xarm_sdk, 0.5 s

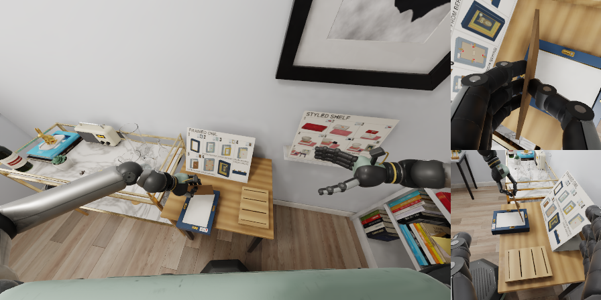R 399 -326 428, 30 89 -34, 95 -30 7, 126, tips 0 -75 145, 23 74 147, 0 74 147, -23 74 147. L 478 130 197, 35 -42 -84, -93 -8 -35, 0, tips 0 10 144, 23 -6 146, 0 -6 147, -23 -6 146. Base. Camera 132 -3 843, 66 -2 -75, -3 -100 0
right.set_servo_cartesian([398.9, -326.0, 428.4, 168.8, -69.5, 83.0])
right.set_gripper_position(850)
right.move_thumb(0.0, -75.3, 145.1)
right.move_index(23.0, 73.6, 146.7)
right.move_middle(0.0, 73.6, 146.7)
right.move_ring(-23.0, 73.6, 146.7)
left.set_servo_cartesian([477.9, 129.6, 196.6, -157.2, -24.8, -95.4])
left.set_gripper_position(0)
left.move_thumb(0.0, 9.8, 144.1)
left.move_index(23.0, -5.5, 146.1)
left.move_middle(0.0, -5.6, 146.6)
left.move_ring(-23.0, -6.2, 145.7)
base.move(0.0, 0.0, 0.0)

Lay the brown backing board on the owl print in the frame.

right.set_servo_cartesian([399.0, -325.9, 428.5, 169.0, -69.5, 82.8])
left.set_servo_cartesian([487.9, 130.5, 174.7, -157.1, -25.2, -97.5])
left.move_thumb(0.0, -15.0, 129.7)
left.move_index(23.0, 9.1, 139.2)
left.move_middle(0.0, 10.3, 138.7)
left.move_ring(-23.0, 5.5, 140.1)
base.move(-0.1, 0.0, 0.0)
